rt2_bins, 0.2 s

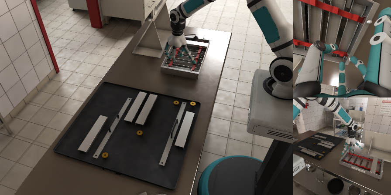R 570 -269 90, 1 0 -100, 60 80 1, 50, tips 0 -33 146, 111 -36 131, 19 27 147, -20 26 147, -113 -37 129. Base. Camera 278 907 933, 27 -67 -69, -94 -34 -4

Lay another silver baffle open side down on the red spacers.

0 132 166 128 130 129 103 175 128 128 128 128 128 128 128 128 128 128 128 128 128 128 128 128 128 128
